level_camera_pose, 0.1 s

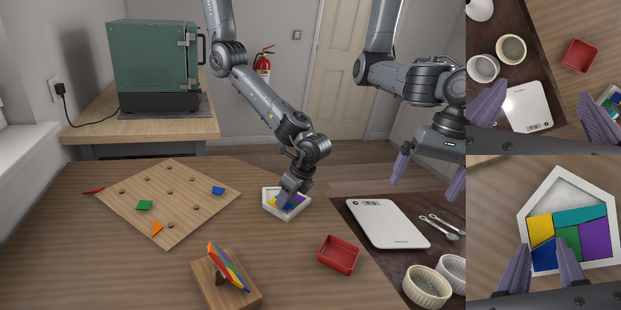R 175 510 651, -21 96 19, 70 1 72, 35. L 409 315 463, -7 100 -3, -92 -5 40, 94. Base. Camera 555, 2 48 88, 100 -4 0
R544628413479596519570501572035 L602579366493600497408495540094 B500500500

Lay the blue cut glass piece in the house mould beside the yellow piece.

R543628413483597516570500572030
